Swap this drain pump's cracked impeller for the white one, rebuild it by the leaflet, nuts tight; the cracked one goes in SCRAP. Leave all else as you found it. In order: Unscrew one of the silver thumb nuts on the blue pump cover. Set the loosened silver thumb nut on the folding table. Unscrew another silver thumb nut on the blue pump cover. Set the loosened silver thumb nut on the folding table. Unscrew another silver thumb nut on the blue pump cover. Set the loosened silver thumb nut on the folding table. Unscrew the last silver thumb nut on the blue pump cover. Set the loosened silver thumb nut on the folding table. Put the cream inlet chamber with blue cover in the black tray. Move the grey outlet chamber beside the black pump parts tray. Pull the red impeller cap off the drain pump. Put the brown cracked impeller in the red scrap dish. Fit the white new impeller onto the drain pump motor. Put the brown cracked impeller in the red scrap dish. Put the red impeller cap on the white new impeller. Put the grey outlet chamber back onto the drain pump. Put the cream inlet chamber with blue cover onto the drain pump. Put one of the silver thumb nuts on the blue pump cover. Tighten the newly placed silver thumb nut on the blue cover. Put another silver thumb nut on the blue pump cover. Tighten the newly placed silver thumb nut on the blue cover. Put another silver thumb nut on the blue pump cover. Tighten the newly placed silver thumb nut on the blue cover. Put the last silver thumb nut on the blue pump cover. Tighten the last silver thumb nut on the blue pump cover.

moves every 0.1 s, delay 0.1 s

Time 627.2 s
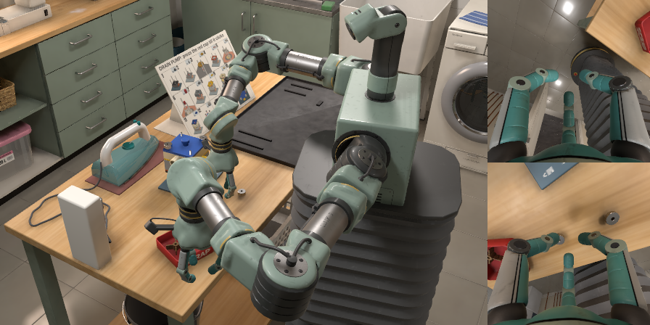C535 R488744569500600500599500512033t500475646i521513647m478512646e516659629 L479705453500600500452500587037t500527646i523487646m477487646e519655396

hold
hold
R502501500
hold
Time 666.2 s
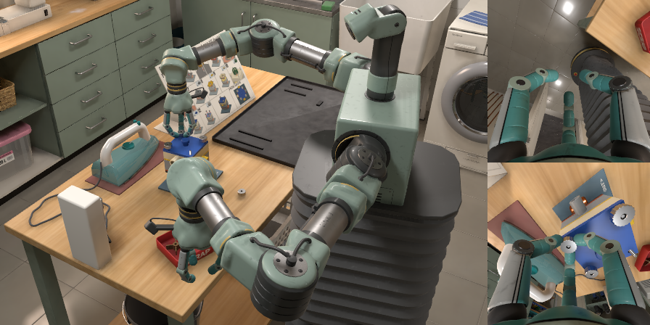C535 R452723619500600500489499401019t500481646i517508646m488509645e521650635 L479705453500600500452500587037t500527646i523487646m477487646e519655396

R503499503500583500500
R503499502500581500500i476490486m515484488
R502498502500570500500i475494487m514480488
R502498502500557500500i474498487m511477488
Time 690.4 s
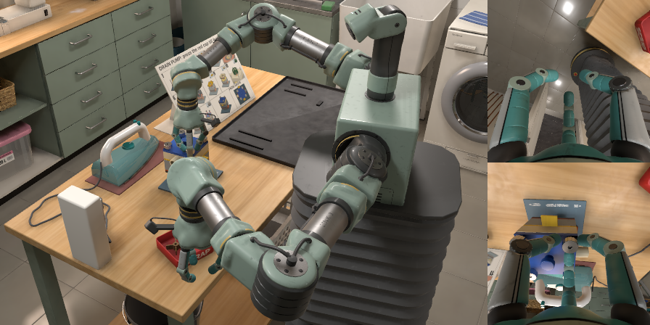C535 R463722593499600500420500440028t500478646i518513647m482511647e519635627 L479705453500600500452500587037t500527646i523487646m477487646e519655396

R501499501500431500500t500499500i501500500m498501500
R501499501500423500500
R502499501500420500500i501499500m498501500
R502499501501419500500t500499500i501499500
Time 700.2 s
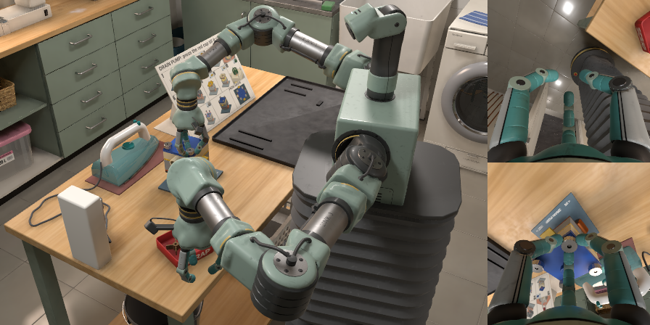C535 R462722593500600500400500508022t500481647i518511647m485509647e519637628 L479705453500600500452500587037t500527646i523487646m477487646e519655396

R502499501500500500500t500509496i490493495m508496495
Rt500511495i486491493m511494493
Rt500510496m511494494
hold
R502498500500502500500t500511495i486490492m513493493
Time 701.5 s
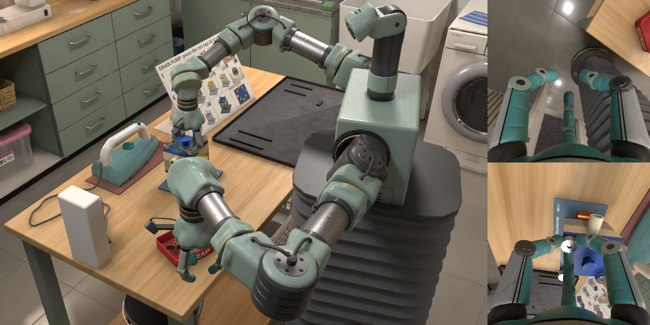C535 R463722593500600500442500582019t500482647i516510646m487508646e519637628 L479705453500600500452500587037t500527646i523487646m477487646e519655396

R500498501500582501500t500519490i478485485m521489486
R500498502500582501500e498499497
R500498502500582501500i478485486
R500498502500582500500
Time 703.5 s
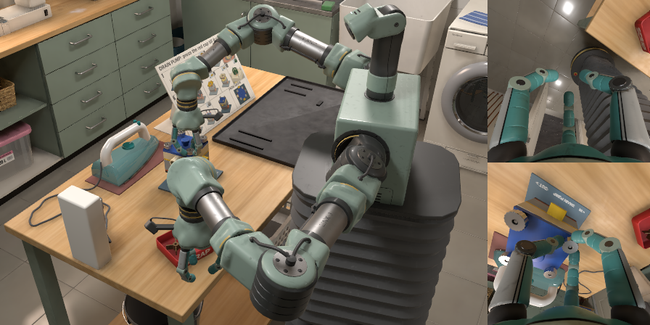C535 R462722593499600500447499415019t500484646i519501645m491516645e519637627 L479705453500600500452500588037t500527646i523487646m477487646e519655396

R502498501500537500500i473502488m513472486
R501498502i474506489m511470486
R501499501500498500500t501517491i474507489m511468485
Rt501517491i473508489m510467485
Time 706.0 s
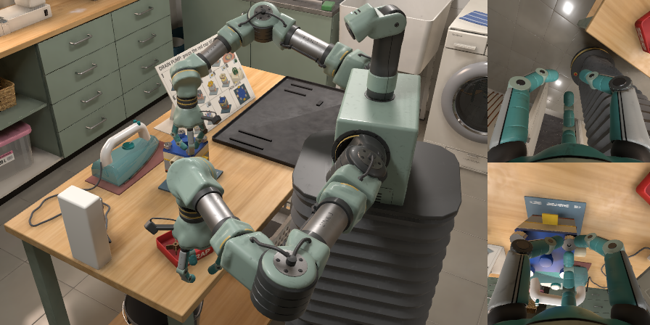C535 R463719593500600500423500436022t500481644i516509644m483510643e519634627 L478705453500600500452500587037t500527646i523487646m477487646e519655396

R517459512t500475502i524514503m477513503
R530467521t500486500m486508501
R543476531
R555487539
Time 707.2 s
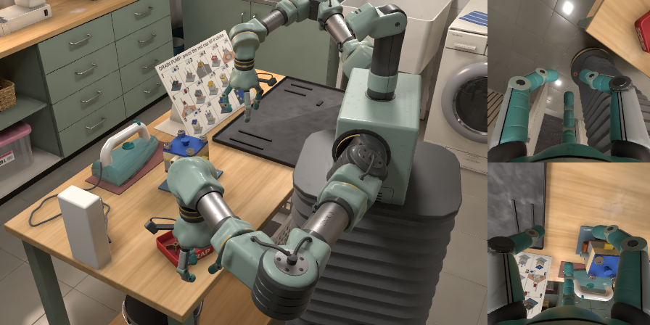C535 R506705624499600499423499436079t500452647i541524646m459524647e562631661 L479705453500600500452500587037t500527646i523487646m477487646e519655396

R567499547501500499500
R562499544
R556500539e564535510
R543500530e550531506
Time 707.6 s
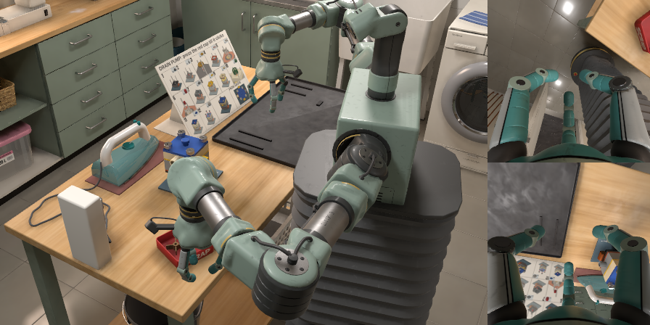C535 R526705639499600500423499436080t500452647i541524646m459524647e587642669 L479705453500600500452500587037t500527646i523487646m477487646e519655396

R530499521
R517499512
hold
hold
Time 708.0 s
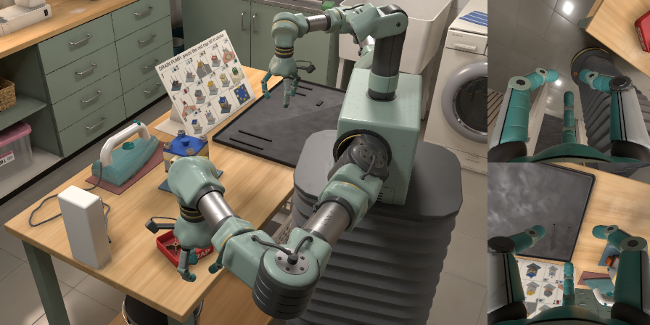C535 R535705645500600500423499436079t500452647i541524646m459524647e601651671 L479705453500600500452500587037t500527646i523487646m477487646e519655396

hold
hold
hold
hold
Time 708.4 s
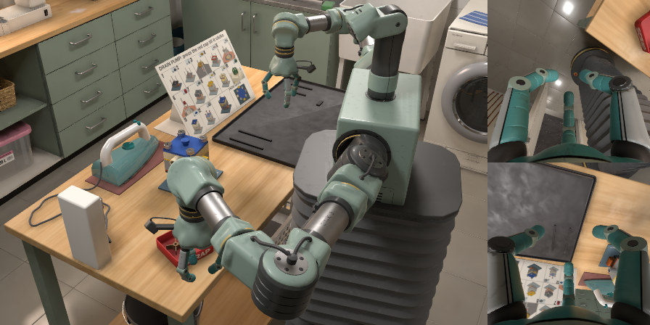C535 R536705646500600500423500436079t500452647i541524646m459524647e601651671 L479705453500600500452500587037t500527646i523487646m477487646e519655396

hold
R501499499
hold
hold
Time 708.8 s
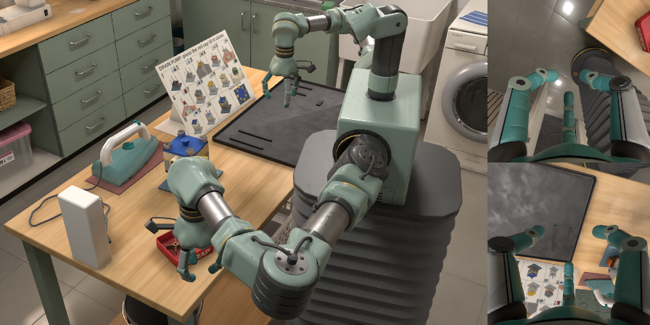C535 R536705646500600500423500436079t500452647i541524646m459524647e601651671 L479705453500600500452500587037t500527646i523487646m477487646e519655396

hold
hold
hold
hold
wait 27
done
